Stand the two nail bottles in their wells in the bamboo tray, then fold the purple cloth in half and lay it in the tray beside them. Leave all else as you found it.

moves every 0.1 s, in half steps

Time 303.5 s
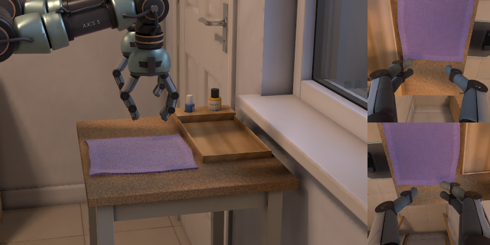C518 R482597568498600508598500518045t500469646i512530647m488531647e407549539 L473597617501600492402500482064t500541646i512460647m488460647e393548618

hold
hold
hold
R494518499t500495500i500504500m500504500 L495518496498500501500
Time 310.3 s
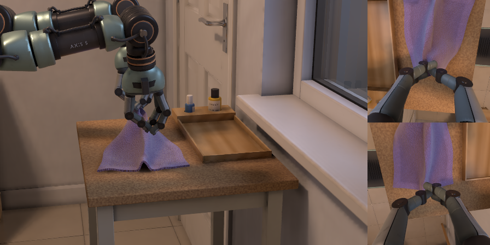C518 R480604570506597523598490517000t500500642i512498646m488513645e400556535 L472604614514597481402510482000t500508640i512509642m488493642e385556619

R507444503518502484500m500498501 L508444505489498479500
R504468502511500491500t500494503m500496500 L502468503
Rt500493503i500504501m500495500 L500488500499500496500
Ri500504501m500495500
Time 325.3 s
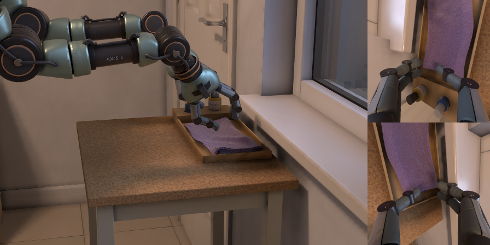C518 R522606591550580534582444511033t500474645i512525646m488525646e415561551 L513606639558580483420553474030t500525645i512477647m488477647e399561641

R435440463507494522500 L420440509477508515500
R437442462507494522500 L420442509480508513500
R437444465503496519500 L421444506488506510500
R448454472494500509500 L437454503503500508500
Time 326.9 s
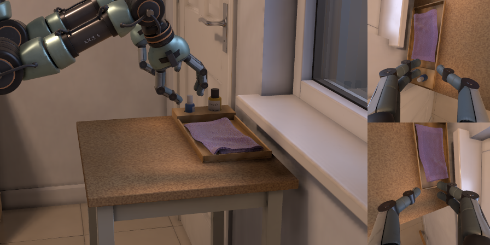C518 R502589581537587533589457513032t500475645i512524646m488524646e407566548 L489589641549584475414542473032t500525645i512476647m488476647e387568642

hold
hold
hold
hold
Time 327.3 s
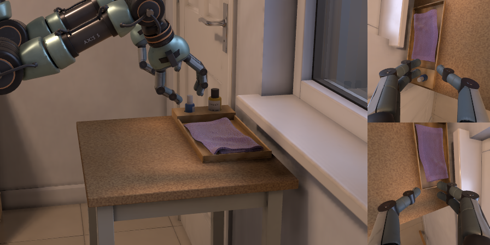C518 R502589581537587533589457513032t500475645i512524646m488524646e407566548 L489589641549584475414542473032t500525645i512476647m488476647e387568642

done
